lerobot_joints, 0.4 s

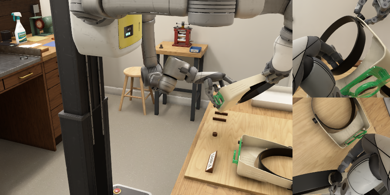R joints 86 37 -77 87 110 -86 139, 626 -2 1145, -37 67 -64, 4 -68 -73, 12, tips 15 30 134, 17 70 135, 7 48 70, -11 46 63. L joints 3 9 -57 116 -56 -76 100, 499 19 1023, 63 -29 -72, -72 -57 -40, 66, tips 12 -8 134, 26 -89 135, 7 -92 135, -11 -47 60. Torso joints 878. Base. Camera 571 -1009 1466, -33 85 -40, 93 36 0
{"right_j1.pos": 86.5, "right_j2.pos": 37.1, "right_j3.pos": -76.6, "right_j4.pos": 86.7, "right_j5.pos": 110.4, "right_j6.pos": -86.0, "right_j7.pos": 139.0, "right_grip.pos": 12, "right_thumb_x.pos": 15.2, "right_thumb_y.pos": 30.4, "right_thumb_z.pos": 134.4, "right_index_x.pos": 17.0, "right_index_y.pos": 70.1, "right_index_z.pos": 135.4, "right_middle_x.pos": 6.8, "right_middle_y.pos": 47.9, "right_middle_z.pos": 70.1, "right_ring_x.pos": -10.6, "right_ring_y.pos": 45.6, "right_ring_z.pos": 62.7, "left_j1.pos": 2.5, "left_j2.pos": 9.3, "left_j3.pos": -56.7, "left_j4.pos": 116.0, "left_j5.pos": -55.6, "left_j6.pos": -76.4, "left_j7.pos": 100.4, "left_grip.pos": 64, "left_thumb_x.pos": 11.6, "left_thumb_y.pos": -8.3, "left_thumb_z.pos": 134.1, "left_index_x.pos": 25.6, "left_index_y.pos": -89.3, "left_index_z.pos": 135.1, "left_middle_x.pos": 6.9, "left_middle_y.pos": -92.0, "left_middle_z.pos": 135.3, "left_ring_x.pos": -10.7, "left_ring_y.pos": -47.0, "left_ring_z.pos": 60.3, "t1.pos": 878.0, "forward.pos": 0.0, "left.pos": 0.0, "turn_left.pos": 0.0}

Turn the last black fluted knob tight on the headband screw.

{"right_j1.pos": 80.2, "right_j2.pos": 47.9, "right_j3.pos": -78.7, "right_j4.pos": 111.1, "right_j5.pos": 75.8, "right_j6.pos": -61.8, "right_j7.pos": 118.0, "right_grip.pos": 16, "right_thumb_x.pos": 15.3, "right_thumb_y.pos": 27.2, "right_thumb_z.pos": 134.4, "right_index_x.pos": 16.9, "right_index_y.pos": 72.9, "right_index_z.pos": 135.4, "right_middle_x.pos": 6.8, "right_middle_y.pos": 47.9, "right_middle_z.pos": 76.6, "right_ring_x.pos": -10.6, "right_ring_y.pos": 44.3, "right_ring_z.pos": 68.9, "left_j1.pos": 2.5, "left_j2.pos": 9.4, "left_j3.pos": -56.8, "left_j4.pos": 115.5, "left_j5.pos": -55.9, "left_j6.pos": -76.1, "left_j7.pos": 101.0, "left_grip.pos": 50, "left_thumb_x.pos": 16.7, "left_thumb_y.pos": -56.5, "left_thumb_z.pos": 122.1, "left_index_x.pos": 23.5, "left_index_y.pos": -64.4, "left_index_z.pos": 130.3, "left_middle_x.pos": 6.0, "left_middle_y.pos": -68.7, "left_middle_z.pos": 129.5, "left_ring_x.pos": -10.7, "left_ring_y.pos": -47.0, "left_ring_z.pos": 60.3, "t1.pos": 880.7, "forward.pos": 0.0, "left.pos": 0.0, "turn_left.pos": 0.0}
